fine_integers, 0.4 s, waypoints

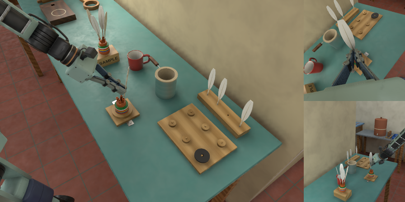R 355 409 142, 69 6 -72, 2 -100 -6, 3. Base. Camera 504 -118 693, -5 65 -75, 100 7 0
35500,40928,14161,-28608,-13,-11421,286,0,0,0

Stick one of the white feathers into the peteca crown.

35427,40864,13536,-28919,349,-11159,0,-2,15,0
